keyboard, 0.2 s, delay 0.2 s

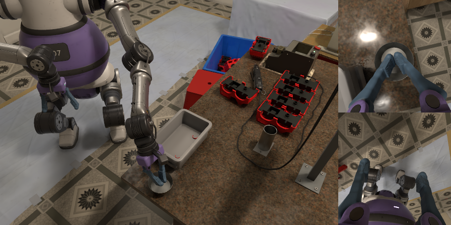R -411 675 721, 0 100 0, -99 0 -14, 100. L -34 782 470, 29 88 -37, -61 -13 -79, 0. Camera 823, 0 70 71, 100 1 0

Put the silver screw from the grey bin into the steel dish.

L> f3 w1 x1
